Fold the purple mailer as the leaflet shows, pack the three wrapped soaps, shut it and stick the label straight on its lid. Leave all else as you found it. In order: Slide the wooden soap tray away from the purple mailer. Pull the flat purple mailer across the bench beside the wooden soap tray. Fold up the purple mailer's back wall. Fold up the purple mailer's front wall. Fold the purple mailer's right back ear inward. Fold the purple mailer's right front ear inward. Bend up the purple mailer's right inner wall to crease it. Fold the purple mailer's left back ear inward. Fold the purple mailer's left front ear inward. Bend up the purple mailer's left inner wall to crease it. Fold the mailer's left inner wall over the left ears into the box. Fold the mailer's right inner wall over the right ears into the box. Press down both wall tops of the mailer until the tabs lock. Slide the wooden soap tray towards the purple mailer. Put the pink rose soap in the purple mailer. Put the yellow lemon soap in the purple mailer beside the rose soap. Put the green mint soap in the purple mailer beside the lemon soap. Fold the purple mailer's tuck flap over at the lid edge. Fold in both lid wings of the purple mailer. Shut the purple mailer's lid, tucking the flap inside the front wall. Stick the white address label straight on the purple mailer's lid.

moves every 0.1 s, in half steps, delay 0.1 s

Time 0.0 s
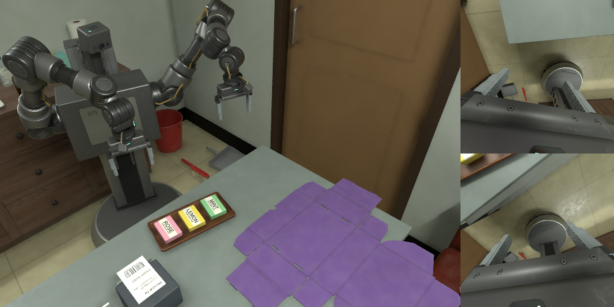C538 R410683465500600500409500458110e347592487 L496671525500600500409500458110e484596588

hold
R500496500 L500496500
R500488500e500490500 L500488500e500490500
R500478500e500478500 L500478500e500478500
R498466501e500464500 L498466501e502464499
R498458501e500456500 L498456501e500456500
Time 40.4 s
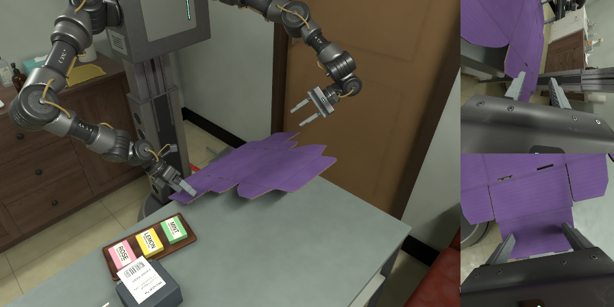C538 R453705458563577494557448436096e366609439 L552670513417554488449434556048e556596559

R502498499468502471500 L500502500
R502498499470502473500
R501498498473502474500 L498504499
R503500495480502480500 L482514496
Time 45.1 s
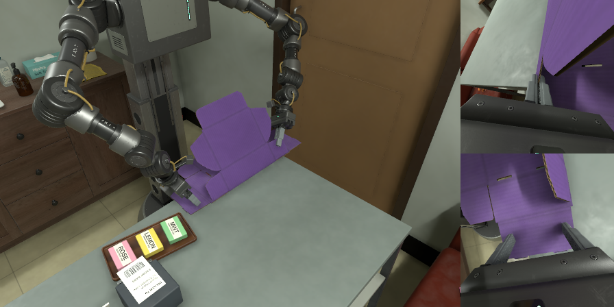C538 R454709457532590528567500426095e387602434 L536701513477556420452564559002e561623617

L495506503481512468500
L495506503481512468500
L495508503481510468500
L495508503481510466500
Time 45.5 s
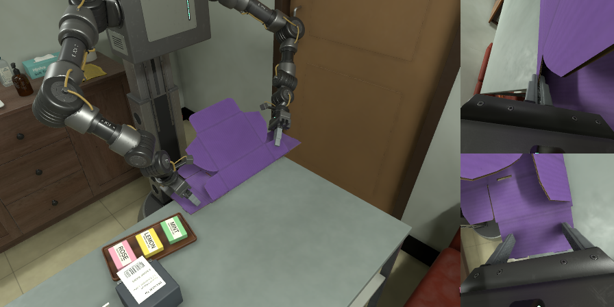C538 R454709457532590528567499426095e387602434 L535702514481550415471579553003e559626620

L492510502481508466500
L494510502487504474500
L496510499495502489500
L497508497506496507500e504498491
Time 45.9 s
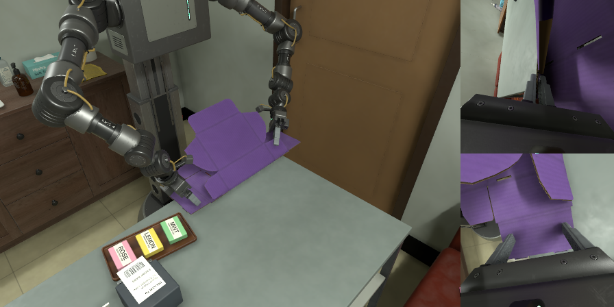C538 R454709457532590528567499426096e387602434 L535702515484546412484586548007e557628621

L500504494512492522500
L502500491516490531500
R498512499 L504498491517492535500
L504496491519490534500
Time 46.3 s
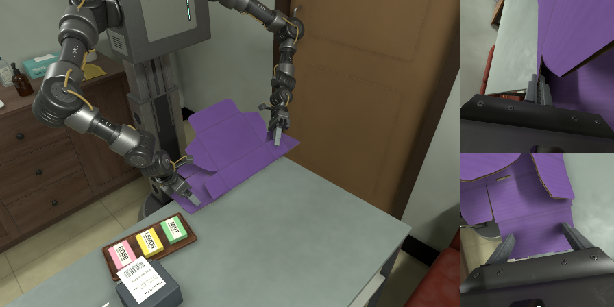C538 R454709457532590528567500425096e387602434 L535702514480552417465575556003e560625619

L504496491519490532500
L504494491521490532500
L506494490523492531500
L507494488527496530500
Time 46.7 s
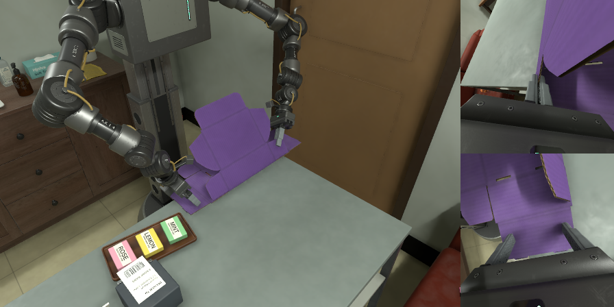C538 R454709457532590528566500425096e387602434 L537701513474559424446556563002e562622616

L507494488528498530500
L507494488530500529500
L509494485530500527500
L509496485530500527500
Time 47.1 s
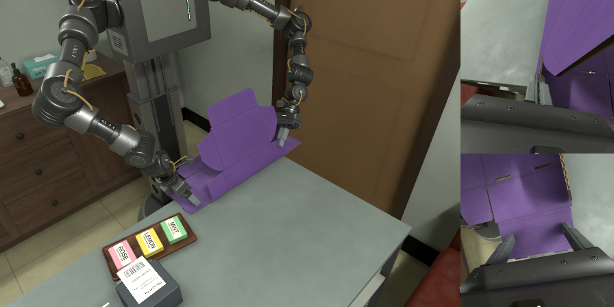C538 R454709457532590528566500425096e387602434 L538700511462568437437530571002e565617606

L509498485530500527500
L509498485530500529500e498480428
L509500485530500529500
L510502483530500527500
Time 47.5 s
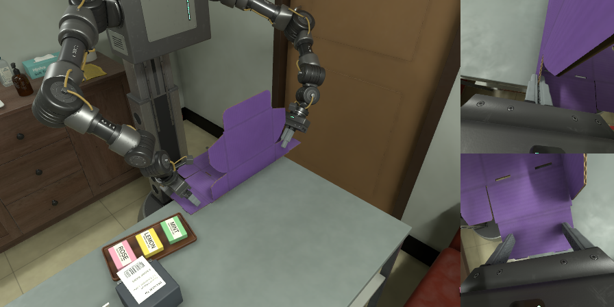C538 R454709457532590528566500425096e387602434 L540699509448571453433501575002e565613593

L508502483529500525540
L507504486524500521540
L508502490517500516540
L514492496509500510540
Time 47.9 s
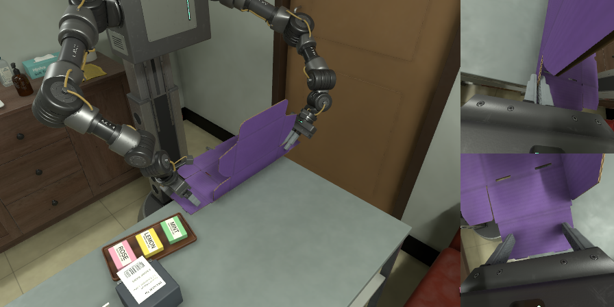C538 R454709457532590528566500425096e387602434 L542699506437569465435478573019e560611577

L524480506505500505500
L533468516
L541456522498500499500
L543454524495500497500
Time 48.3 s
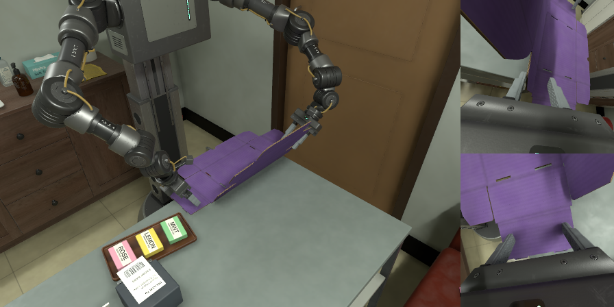C538 R454709457532590528566500425096e387602434 L548693509435568466436475572045e562607578

L539458523497500497500
L527472516
L514484507499500498500
hold
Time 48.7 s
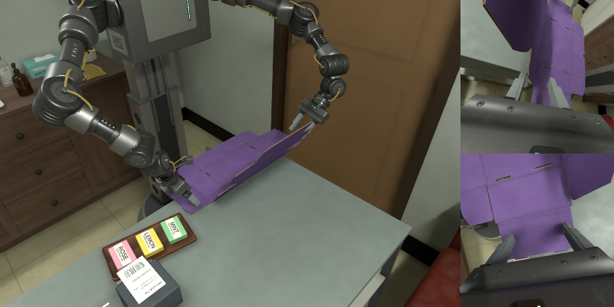C538 R454709457532590528566500425096e387602434 L553687513437569465435478573045e566602583

hold
hold
R490484511495498495460 L490506509508492490540
R483456523489498490460e459474492 L478510518515486478540
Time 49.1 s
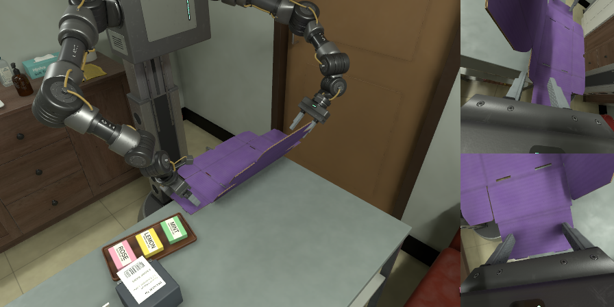C538 R453709457532591527566499425096e386602434 L553687513439571465433478571045e567602585

R480442540489500488460e449470493 L470508527517482469540
R478448557489500488500e452482498 L468506527517480469540
R481468571488500487460e460502504 L466508521515476471540
R489484575488500487460 L466510513514474476537
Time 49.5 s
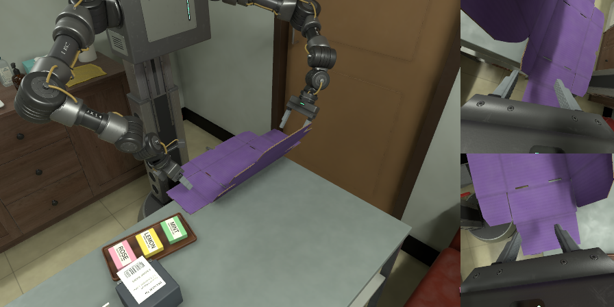C538 R449699468540590520566487426056e376598433 L547689518460586467420485559087e570602596

R490496579488500487460 L467510507512470482500
R490500581488498487460 L466508503512464489500e498506501
R490500581489498488460 L463506501510462491500
R493500583489498488473 L461506500510462491500
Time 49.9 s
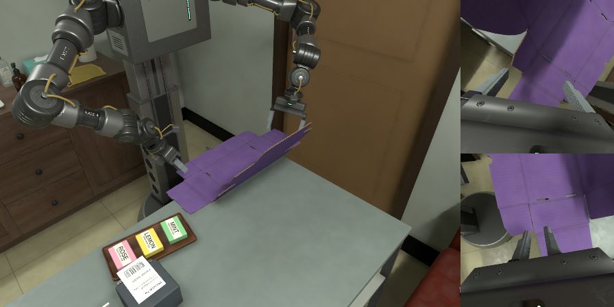C538 R447698483547587513565475428013e373605436 L540690519477591467408490537110e570603597

R493500584488500487500 L460508498510462491500
R493500583488500487500 L462510496509462494500
R496502580488500487500 L461508494509462494500
R502506580488500487500e475596564 L459510494510462491500
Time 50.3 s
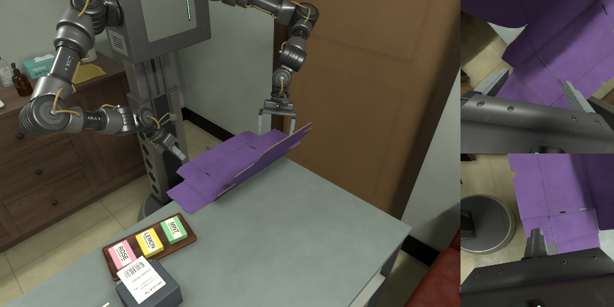C538 R446698500555583506562464431000e369620444 L532692518490594469401493511110e567607592

R512516577488500487500 L460512490510462491500
R524524570488500487500 L461516485509462494500
R537534561486500487500 L458522472507460496500
R549540551486500485500 L453528463506460498500
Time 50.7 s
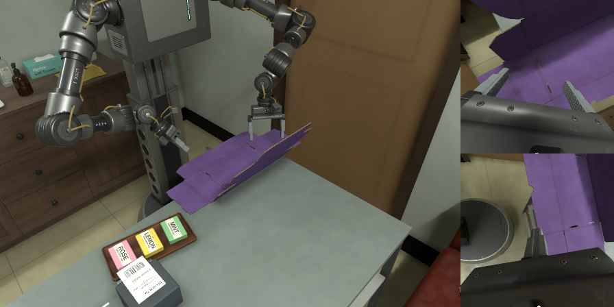C538 R450702514561579500559454434000e367641461 L524695515503596473401498484110e561611579

R553546546485500483500 L453532454506460500500e445524415
R554550540485500483500 L454532452506460500500
R546558527e540540550 L455532448506460500500
R536562511e537518523 L457534453506462500500
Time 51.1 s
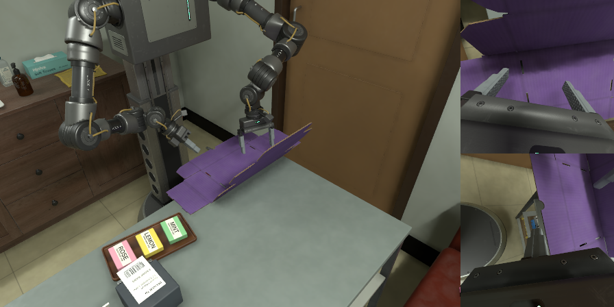C538 R460712522568573493555443439000e373653476 L515701505509597479410499457110e549617563

R526542495e527504501 L472542470504476499500
R519516485 L489546488502490499500
R518498481 L500540500
R516490483 L502526501498500501500
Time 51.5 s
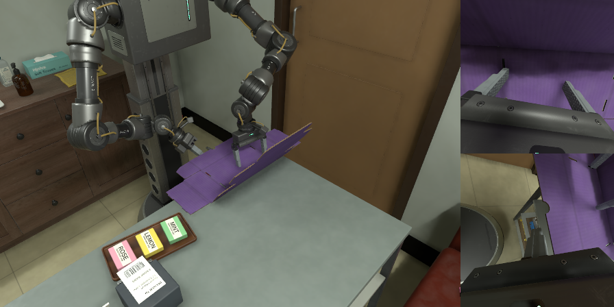C538 R464718520569572493554443439000e377653475 L511709501511598483415500447109e541621558

R515462486508500506500 L501518502
R515434486516500512500e518458435
R522428480521500517500e543434410
R528438474521498517500e571416399
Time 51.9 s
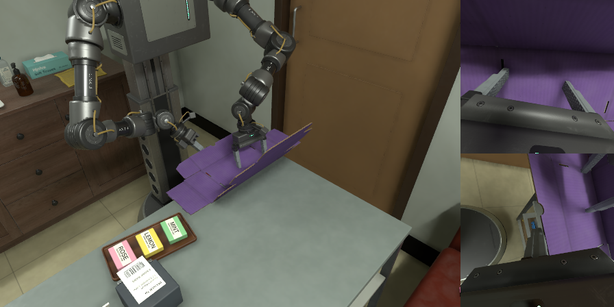C538 R466708519563577500558452434000e381646465 L511709501512598481415500447110e541622558

R531448469519500518500e581412407
R534458464522500519500e586414424
R538464457524500521500e585416438
R532474456520500520500
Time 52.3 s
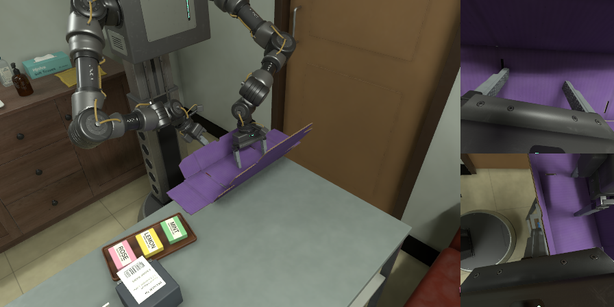C538 R472699513554583512563469429000e396630449 L511709501512598481415500447109e541622558

R517488471510500514500
hold
hold
R503498495
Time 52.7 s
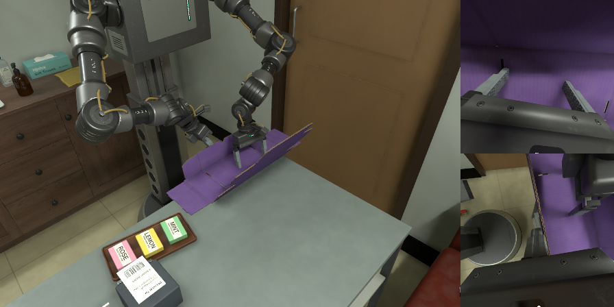C538 R474697510549586515565476427000e401625447 L511709501512598481415500447109e541622558

hold
R507500494502500501500
R521500478511500510500
R539504459521500517500
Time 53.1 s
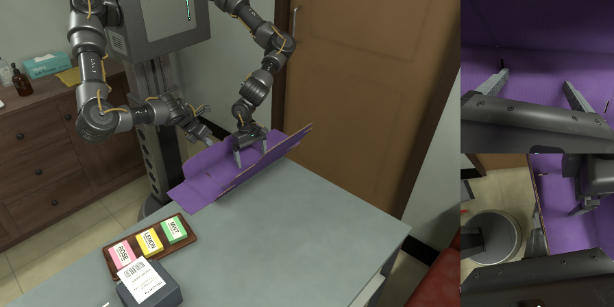C538 R475697509547586518565479427000e403624446 L511709501512598481415500447109e541622558

R551516443524500523500
R551528441522500521500
R534524458514500515500
R517508477505502505500
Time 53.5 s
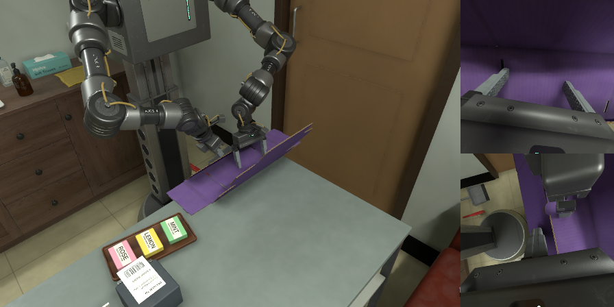C538 R483701500535588531567500426000e410619445 L511709501512598481416500446110e541622558

R495490503494502493500
R476476525486502485500
R464478543478500481500e467516500
R459490548474500478500e462532512
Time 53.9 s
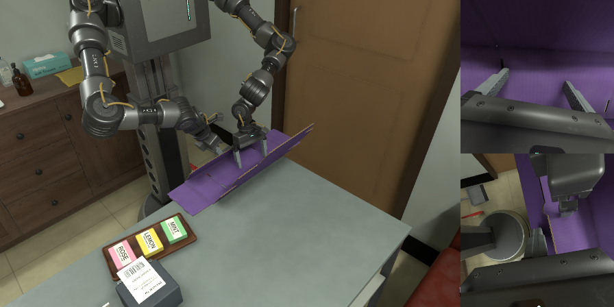C538 R479697504542588524566489426000e406620445 L511709501512598481416500446110e541622558

R460506552473500474500e449556526
R458512546475500476500
R449482519484502488500
R447440489498502501500
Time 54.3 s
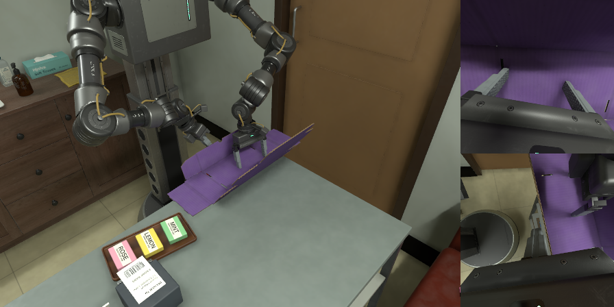C538 R470697512554584510563468429000e395630449 L511709501512598481416500446110e541622558

R454426452508500508500
R461442423511500512500
R470472402511500512500e446410450
R479494390511500512500
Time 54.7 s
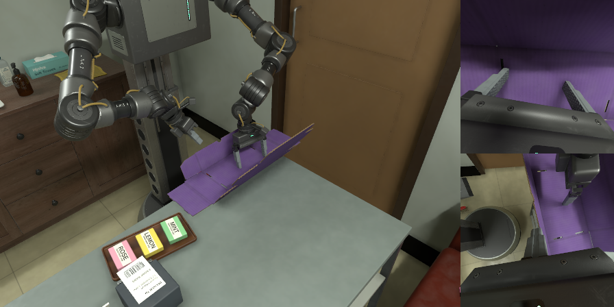C538 R461686500549586515564476427000e388613439 L511709501512598481416500446110e541622558

R487508386511500510500
R491512385511500510500
R495514386509500510500
R501516386509500510500
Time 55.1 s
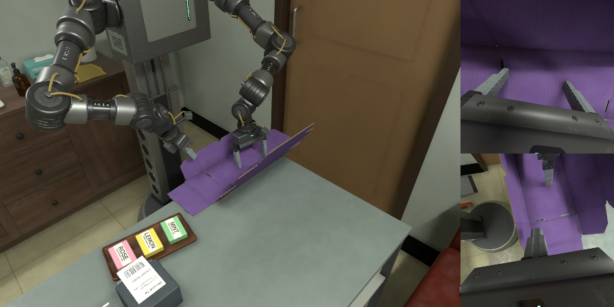C538 R459688477543588521566485426000e378604435 L511709501512598481416500446110e541622558

R512522389509500510500
R528528393511500510500e535486493
R544532400511500510500e563494496
R554532407509500510500e581504502
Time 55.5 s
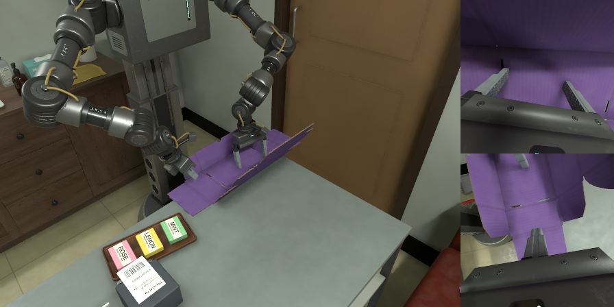C538 R464693456538589527567495426000e384601434 L511709501512598481416500446110e541622558

R558530415506500509500e588506506
R556524423e584502507
R541514444501502502500e562502507
R526506466
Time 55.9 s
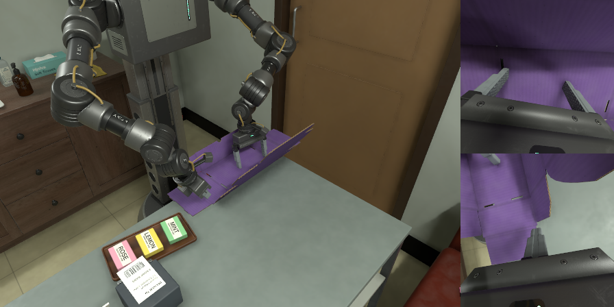C538 R474697441534589530567500426000e400601435 L511709501512598482416500446110e541622558

R509504487
hold
hold
R501502498
R505504495
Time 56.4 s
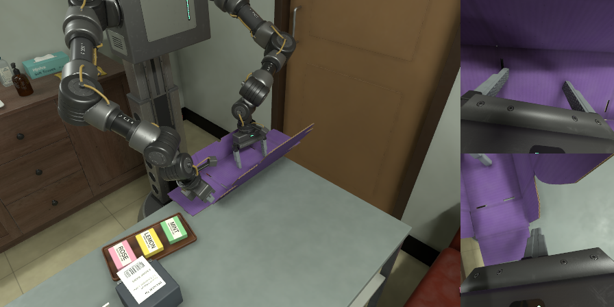C538 R475697440535589530566499425000e401602435 L511709501512598481416500446110e541622558

R528512474501498502500
R557522456500496500500
R574524474492496494500
R565524510484498486500
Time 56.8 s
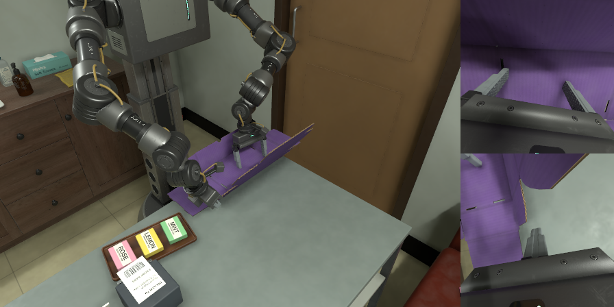C538 R484701434535589529568498427000e413604439 L511709501512598482416500446110e541622558

R526518537476498479500
R487508545473500474500
R466500544470500473500
R470496543472500472500
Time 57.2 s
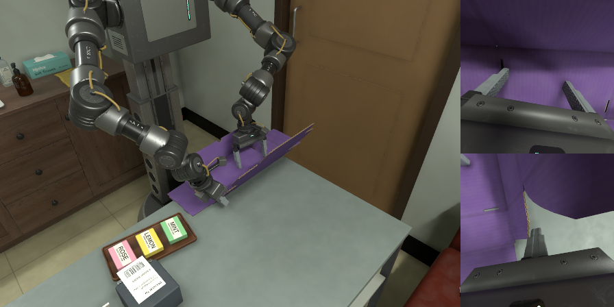C538 R485702442549586514566474430000e399609438 L511709501512598481416500446110e541622558

R475496548473500474500
R479500555473500474500e432526508
R492492570476502479500e455528512
R506486585480502487500e483532515
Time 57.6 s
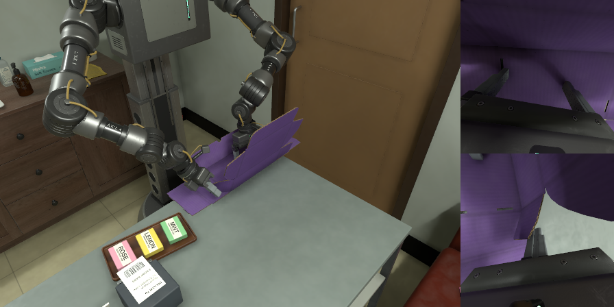C538 R480701453563578498559451436000e385613438 L511709501512598482416500447110e541622558

R532488593486504495500e527536518
R556494580490506503500e569532519
R584496552493506506500
R591500524495504505500
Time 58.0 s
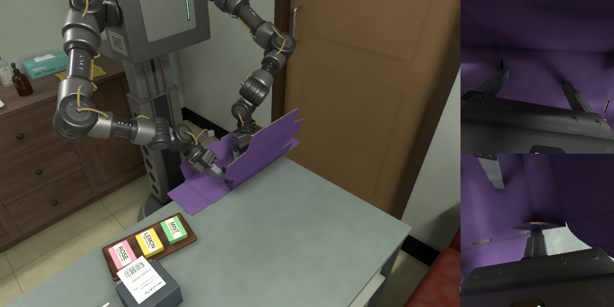C538 R489699468563577490557445439000e395619442 L511709501512598482416500447110e541622558

R533500502501502504500
R453500487506502507500
R399500477511500510500
R388498474515498511500e412462473
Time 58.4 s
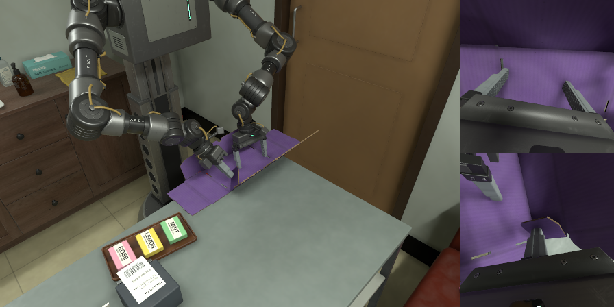C538 R486698467559580491559449437000e393618441 L511709501512598482416500447110e541622558

R392500481515498511500e412462480
R391502493515498509500e408466487
R391506510515498509500
R390506522515498509500
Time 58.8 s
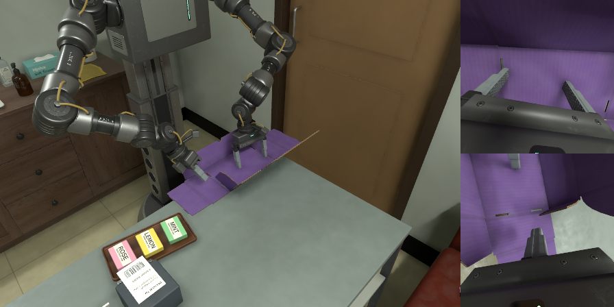C538 R463698466554584500562460433000e375611438 L511709501512598482416500447110e541622558

R399506539514498507500
R409510555514498507500
R421514570514498507500
R438520580516498506500e471512514
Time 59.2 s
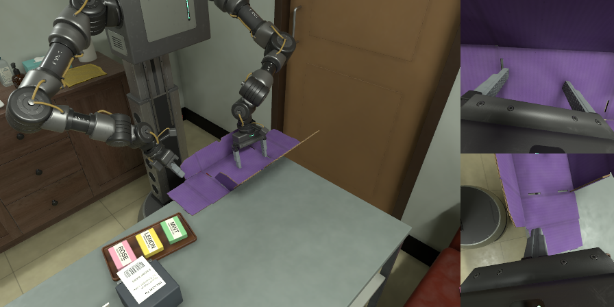C538 R444700476550586509565469430000e360610441 L511709501512598482416500447110e541622558

R487532578515496500500
R540540566513496495500
R565516520510498499500
R567482472506500509500
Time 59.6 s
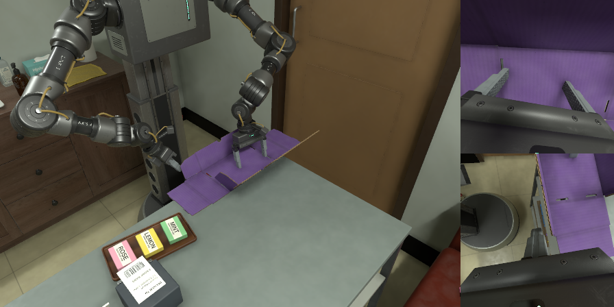C538 R447705489551585517566475429000e366617442 L511709501512598482416500447110e541622558

R570462453505502517500
R578460467507502525500
R586470498508504531500e652466481
R588480527506502531500e665474498
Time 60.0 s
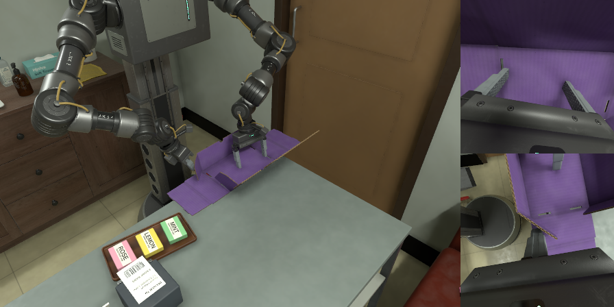C538 R461698483538590521568488427000e387610437 L511709501512598482415500447110e541622558

R572498556505502526500
R549510568505500517500
R517504527502500506500
R493490467499500496500
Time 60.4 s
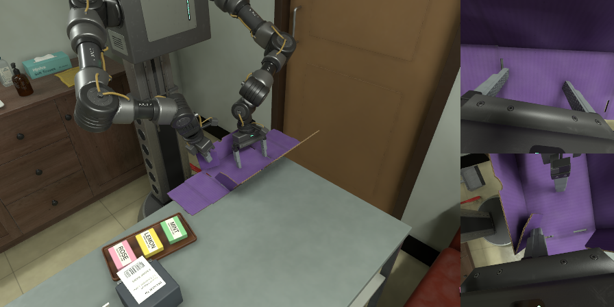C538 R472698493526594523568499427000e408611440 L511709501512598482415500447110e541622558

R466488432496500486500
R444498436495500481500
R430504444495500481500e372492486
R427504449496500486500
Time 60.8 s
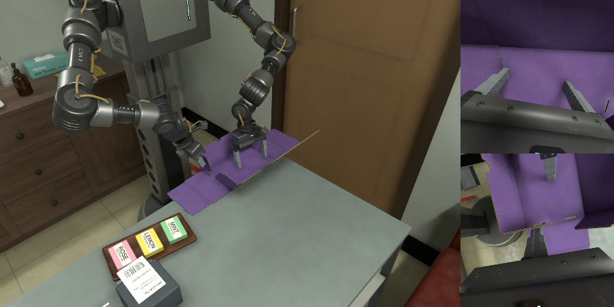C538 R462697481536591520567489427000e388608436 L511709501512598482415500447110e541622558

R431500450
R436500453
R456498466
R477500481
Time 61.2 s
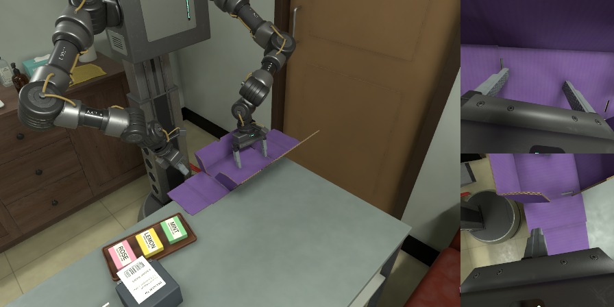C538 R449697472539590519567487427000e372604436 L511709501512598482415500447110e541622558

R494502491
R501502496500498500500
hold
R501502498500500500500
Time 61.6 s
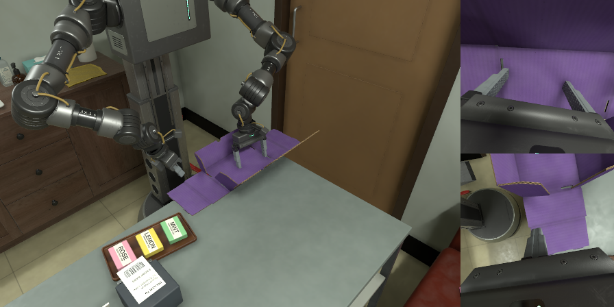C538 R448697471539590520568486428000e370604436 L511709501512598482415500447110e541622558

hold
R491504488506500500500
R468508463515500500500
R447516441523500500500
R439522433527500499500
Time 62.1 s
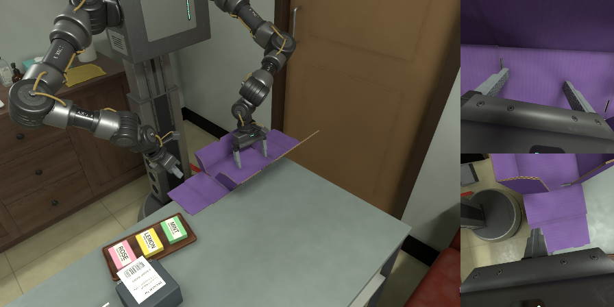C538 R444698467539589525568491427000e365602437 L511709501512598482415500447110e541622558

R443534439524498498500e472494505
R453552448517500494500e487512507
R470568464511500493500
R486582485
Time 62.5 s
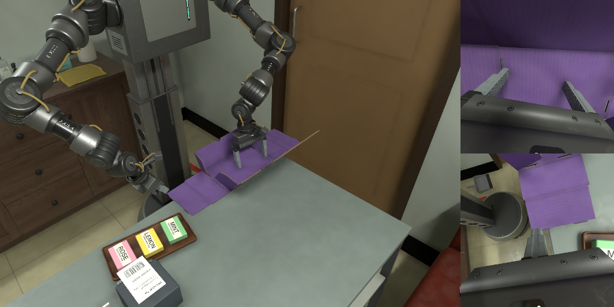C538 R433706456541583538568500426000e361604438 L511709501512598482415500447110e541622558

R507570504
R529536523
R537488530
R532438527
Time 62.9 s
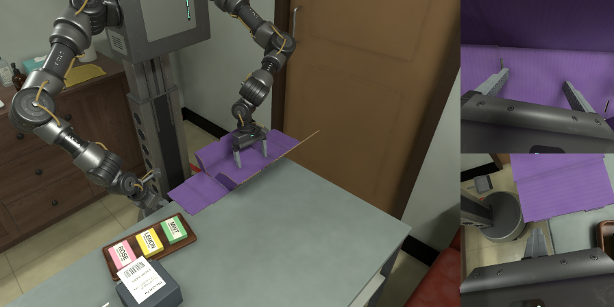C538 R435716458542582539568500427000e366610439 L511709501512598482415500447110e541622558

R528408520
R537400523e487448483
R546406527e502456483
R557412529e516462483
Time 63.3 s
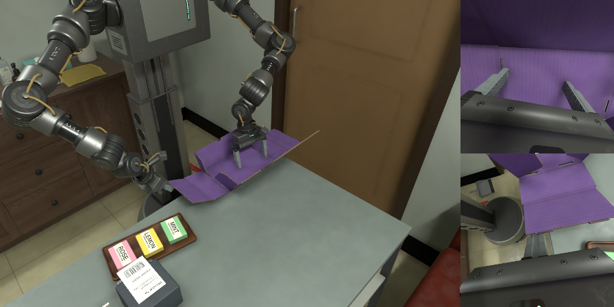C538 R441699463542582538568500426000e363601437 L511709501512598482415500447110e541622558

R567422534
R576432544
R582448551
R588460553
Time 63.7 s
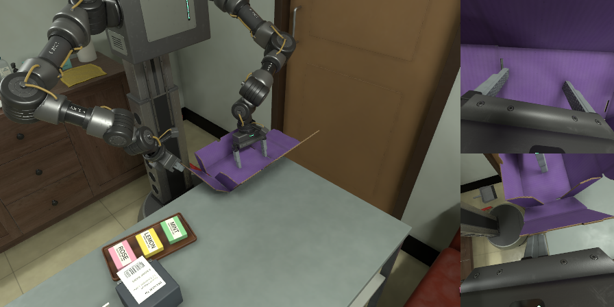C538 R454684470542582538568500427000e372598434 L511709501512598482415500447110e541622558

R589476557
R592490559e595514500
R563496535499500502500
R504488484494500508500
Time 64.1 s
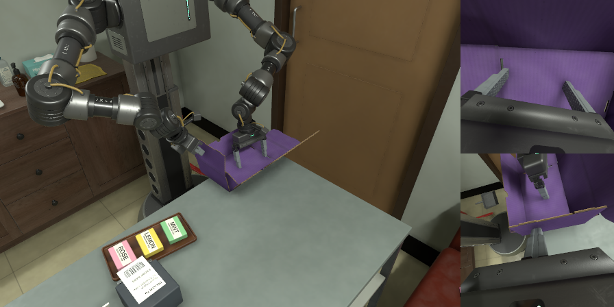C538 R471680482542582539568500427000e390600434 L511709501512598482415500447110e541622558

R453474440487500512500
R432464423484500517500
R449456433482500519540 L500498508499502498500
R483452453476500521540 L501460520498504492500
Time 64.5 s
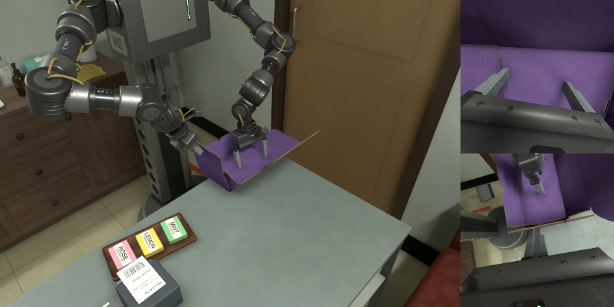C538 R463674471534589531568499427000e384590431 L511709501512598482415500447110e542622558

R523462477471500514540 L508426531497508488460e526458495
R558488510466502503540e598478503 L516418537495514489460e539432492
R577520534471502499540e624504517 L521438540496522493460e547432506
R582544545484500510535 L522458536497530497500e548450527
